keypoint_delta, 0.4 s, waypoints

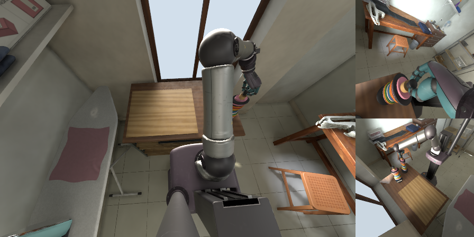R 412 551 472, 1 100 1, 71 0 -71, 20, tips 14 29 124, 24 63 125, 6 64 125, -10 43 56, -22 42 51. Base. Camera 1712, 0 89 46, 100 0 0

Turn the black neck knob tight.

R500502500531500497463500502t503524492i498487496m500489496r500499500l501499500 B500501500
